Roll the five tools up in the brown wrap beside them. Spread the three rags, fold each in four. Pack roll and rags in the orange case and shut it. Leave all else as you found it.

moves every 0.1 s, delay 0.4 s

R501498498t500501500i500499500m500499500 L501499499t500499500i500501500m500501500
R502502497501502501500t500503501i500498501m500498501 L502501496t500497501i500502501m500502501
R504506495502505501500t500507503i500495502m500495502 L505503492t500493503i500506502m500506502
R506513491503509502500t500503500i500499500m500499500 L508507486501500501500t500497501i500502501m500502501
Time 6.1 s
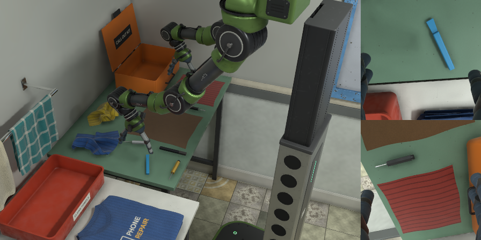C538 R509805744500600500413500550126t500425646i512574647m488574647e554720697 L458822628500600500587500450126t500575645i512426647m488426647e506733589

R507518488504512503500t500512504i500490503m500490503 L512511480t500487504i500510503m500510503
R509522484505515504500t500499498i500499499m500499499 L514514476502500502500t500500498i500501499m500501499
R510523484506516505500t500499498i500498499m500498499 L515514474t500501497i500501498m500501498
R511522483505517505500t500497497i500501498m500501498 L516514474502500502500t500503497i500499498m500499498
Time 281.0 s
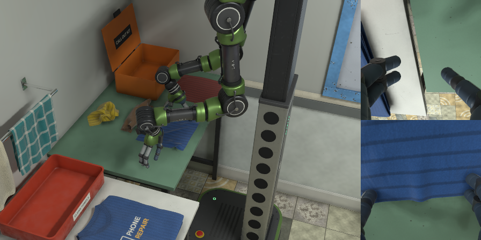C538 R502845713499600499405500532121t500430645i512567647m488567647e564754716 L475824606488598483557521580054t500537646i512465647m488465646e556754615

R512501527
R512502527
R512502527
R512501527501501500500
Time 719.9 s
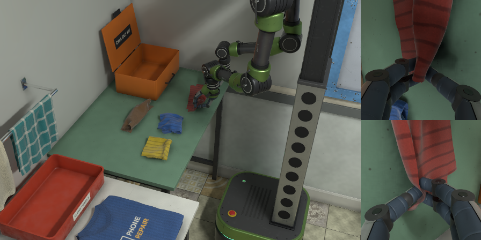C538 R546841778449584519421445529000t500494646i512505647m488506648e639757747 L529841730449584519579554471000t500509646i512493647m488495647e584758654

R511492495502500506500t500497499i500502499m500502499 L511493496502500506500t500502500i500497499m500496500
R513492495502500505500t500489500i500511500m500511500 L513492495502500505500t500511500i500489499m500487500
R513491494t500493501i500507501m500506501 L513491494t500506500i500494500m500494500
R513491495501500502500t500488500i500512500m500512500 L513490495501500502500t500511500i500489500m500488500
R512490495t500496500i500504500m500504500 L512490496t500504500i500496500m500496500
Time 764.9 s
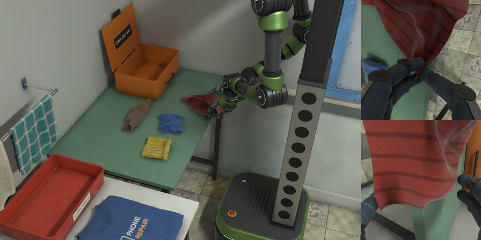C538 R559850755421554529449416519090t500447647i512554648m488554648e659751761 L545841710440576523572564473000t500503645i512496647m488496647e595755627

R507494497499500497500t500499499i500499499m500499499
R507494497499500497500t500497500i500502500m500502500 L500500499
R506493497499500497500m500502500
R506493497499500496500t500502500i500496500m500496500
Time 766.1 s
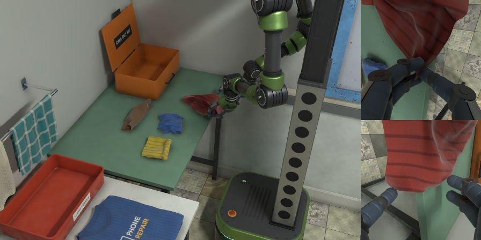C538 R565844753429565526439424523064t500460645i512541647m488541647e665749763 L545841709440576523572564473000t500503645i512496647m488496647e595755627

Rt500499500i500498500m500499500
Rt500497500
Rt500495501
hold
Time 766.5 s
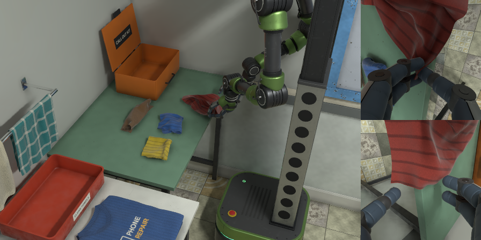C538 R566842752431568525436427523055t500464645i512537647m488536647e665748762 L545841709440576523572564473000t500503645i512496647m488496647e595755627

Ri500501500
hold
hold
hold
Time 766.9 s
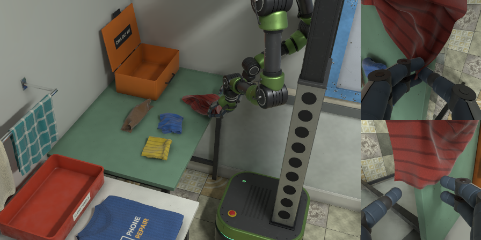C538 R566842752432568525436427524052t500465645i512534647m488534647e665748762 L545841709440576523572564473000t500503645i512496647m488496647e595755627

hold
hold
hold
hold
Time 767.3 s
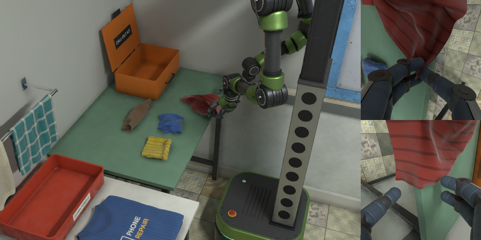C538 R566842752431568525436427523053t500464646i512535647m488534647e665748762 L545841709440576523572564473000t500503645i512496647m488496647e595755627

hold
hold
R499502499500500502500t500495500i500505500m500506500
R498505498501500503500t500496500i500504500m500504500 L500499499
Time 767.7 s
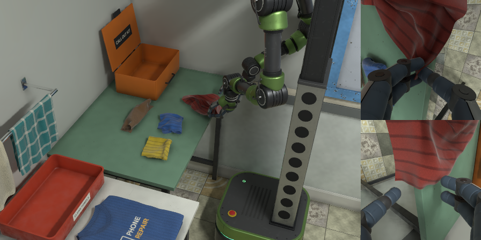C538 R566842752431568525436427523054t500464646i512535647m488534647e665748762 L545841709440576523572564473000t500503645i512496647m488496647e595755627

R497510498502500506500t500489500i500512500m500512500 L500499498
R496514497503500507500t500497500i500504500m500504500 L499500497
R495516496503500508500t500490500i500510500m500510500 L499500496
R494515495503500508500t500496500i500504500m500504500 L499500496
R492514496503500508500t500488500i500511500m500511500 L499500496
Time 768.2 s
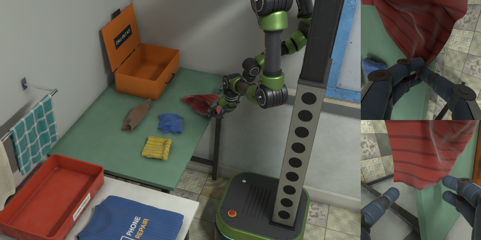C538 R566843752430567525437426523060t500461646i512538647m488538647e665749763 L545841709440576523572564473000t500503645i512496647m488496647e595755627

R492513497502500507500t500496500i500504500m500504500 L499500497
R490511498502500506500t500490500i500511500m500511500 L499500497
R489508500501500505500t500495500i500505500m500505500 L499500497
R487506502501500504500t500488500i500512500m500512500 L499500497
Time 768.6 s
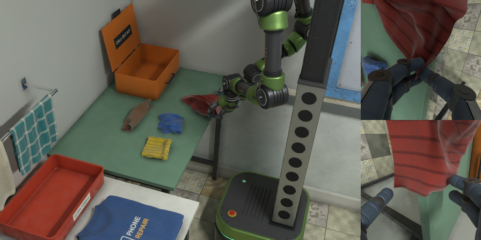C538 R564848751425559528444420520078t500452646i512547647m488547647e660750766 L545841708440577523572564473000t500503645i512496647m488496647e596755626

R486504504t500490499i500510499m500510499
R484502505501500501500 L500499498
R484502506
R483500505t500499500i500501500m500501500
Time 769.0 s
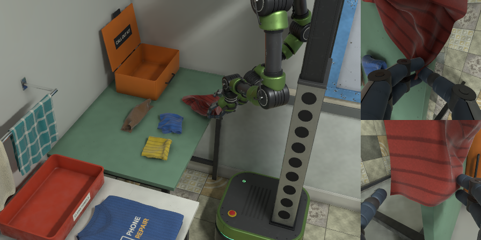C538 R560852751420552529451415518097t500442646i512556647m488556647e655752765 L544841707440577523572564473000t500503645i512496647m488496647e597755626

R485500505
R487500505
R490499504500500501500
R495498502
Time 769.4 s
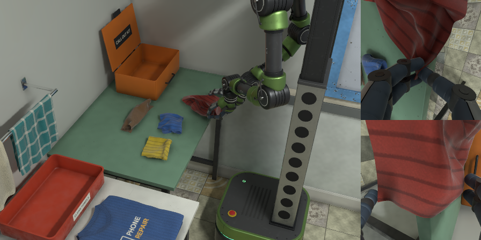C538 R555853752419550530453414518116t500433645i512566646m488566646e653753761 L544841707440576523572564473000t500503645i512496647m488496647e597754625

R498496501 L501500500
R501495500
R503494499500500499500t500501500i500499500m500499500
R505494498t500505501i500496501m500496501
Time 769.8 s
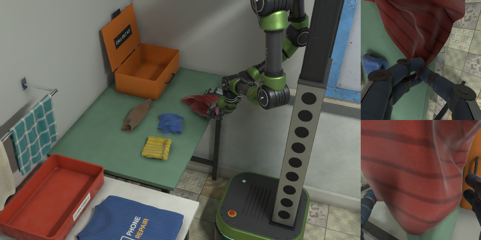C538 R550853754419550530453414517117t500433645i512566647m488566646e650754758 L544841706440577523572564473000t500503645i512496647m488496647e597754625

R506494497t500503500i500497500m500497500
R507495497500500499500t500506501i500495501m500495501
R508496497t500502500i500498500m500498500
R509497497499500499500t500506501i500496501m500496501
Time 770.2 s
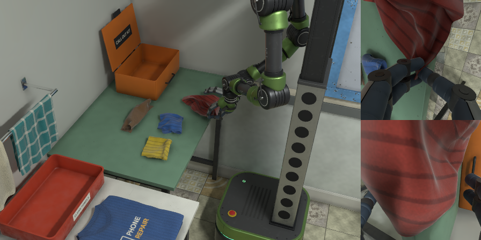C538 R549852754419550530453413517116t500433645i512566647m488566646e651754758 L544841706440577523572564473000t500503645i512496647m488496647e597754625

R510497497499500499500t500501499i500499499m500498499
R509497497499500498500t500503500i500498500m500498500
R508496497t500510501i500492501m500492501
R508496497499500498500t500501500i500500499m500499500
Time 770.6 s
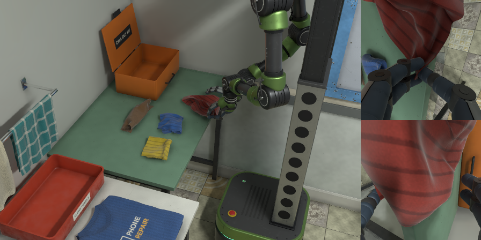C538 R552850753419551530452414518106t500438646i512562647m488562647e653753760 L544841707440576523572564473000t500503645i512496647m488496647e597754625

R509497497t500506500i500495500m500495500
R509496497499500498500t500499499i500500499m500500499
R508495497499500497500t500502500i500498500m500499500
R508494497499500497500t500510500i500491500m500493500
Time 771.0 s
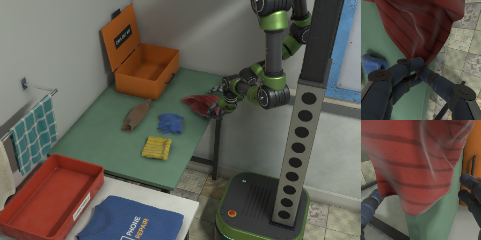C538 R555849752420553529450415519094t500445647i512556648m488556648e656752762 L544841707440576523572564473000t500503645i512496647m488496647e597754625

R508495497499500497500t500503500i500496500m500496500
R507496497499500497500t500501499i500496499m500497499
R505496498t500501500i500498500m500499500
Rt500506500i500496500m500496500
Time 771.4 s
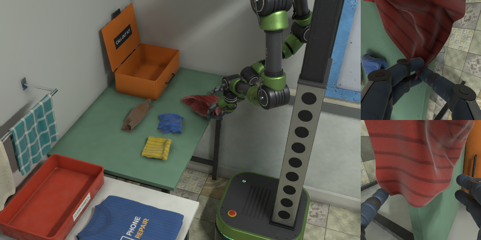C538 R558847751422556529448417520091t500447646i512555647m488555647e658751764 L544841707440576523572564473000t500503645i512496647m488496647e597754625

Rt500499500i500500501m500499500
Ri500501500
hold
hold
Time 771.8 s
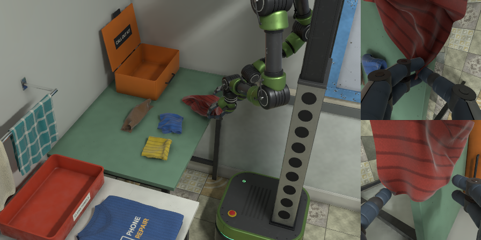C538 R560846750424559528445419521081t500452646i512549647m488550647e659751765 L544841707440576523572564473000t500503645i512496647m488496647e597754625

hold
hold
L500500500
hold
hold
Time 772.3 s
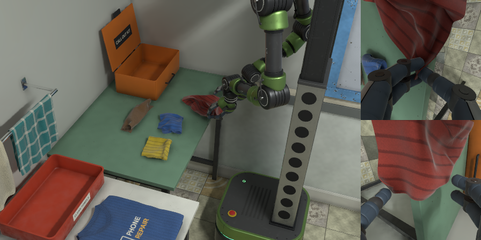C538 R561846750424559528445419521082t500450646i512549647m488549647e659751765 L544841707440576523572564473000t500503645i512496647m488496647e597754625

R502501499 L500500500
R504502499
R506505500
R508506500
R508508500
R507509499
R504510499
R503511499
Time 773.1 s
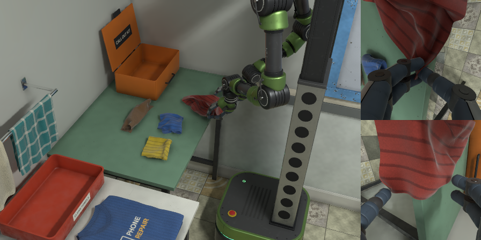C538 R561847750424559528445419521082t500450646i512549647m488549647e659750765 L544841707440577523572564473000t500503645i512496647m488496647e597755625

R502512499
R502511499
R501510499
R501507500
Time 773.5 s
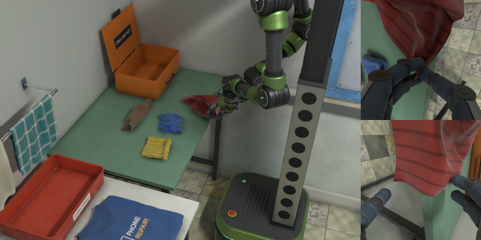C538 R564850750424559528445419521082t500450646i512549647m488549647e659751766 L544841707440576523572564473000t500503645i512496647m488496647e597755625

R499504500
R498502501
R497501501
R495500502
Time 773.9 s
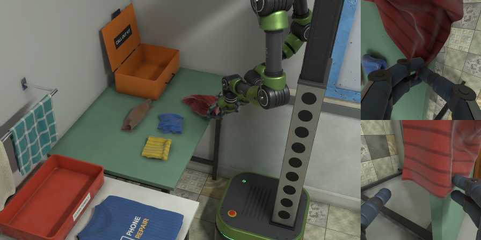C538 R564854750424559528445419521082t500450646i512549647m488549647e657751766 L544841707440577523572564473000t500503645i512496647m488496647e597755625

R494499502
R494499502
R495500502
R495500501
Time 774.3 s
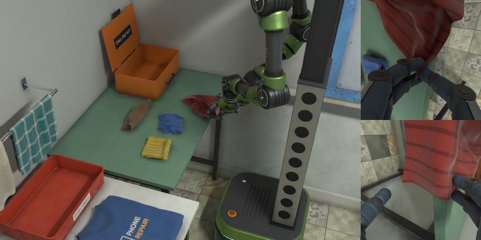C538 R564855750424559528445419521082t500450646i512549647m488549647e656752765 L544841707440576523572564473000t500503645i512496647m488496647e597755625

R494500502
R494500502
R494500502
R495499502
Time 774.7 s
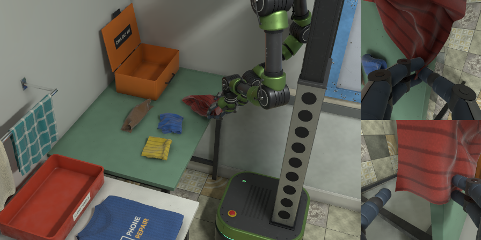C538 R562855751424559528445419521082t500450646i512549647m488549647e656752763 L544841707440576523572564473000t500503645i512496647m488496647e597755625

R494499502
R494499502
R494500502
R495500502
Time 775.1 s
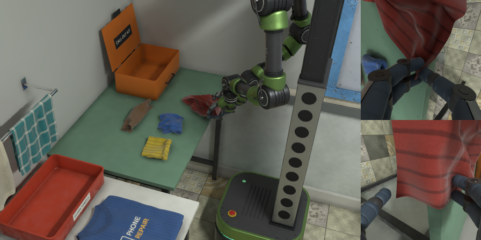C538 R560855752424559528445419521082t500450646i512549647m488549647e655753761 L544841707440577523572564473000t500503645i512496647m488496647e597755625

R496500501
R497500501
hold
hold
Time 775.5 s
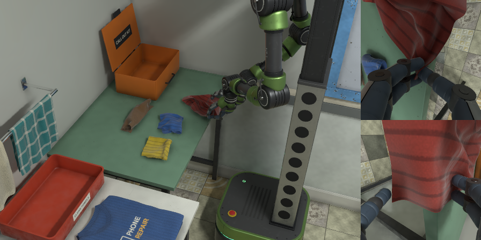C538 R557855752424559528445419521082t500450646i512549647m488549647e654753760 L544841707440576523572564473000t500503645i512496647m488496647e597755625

hold
hold
R500501499
R500502499
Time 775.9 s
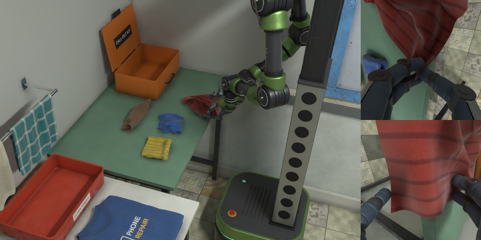C538 R556855753424559528445419521082t500450646i512549647m488549647e653753759 L544841707440577523572564473000t500503645i512496647m488496647e597755625

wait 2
R499500499
R498500500
R496500500i500499500m500499500
R495500501
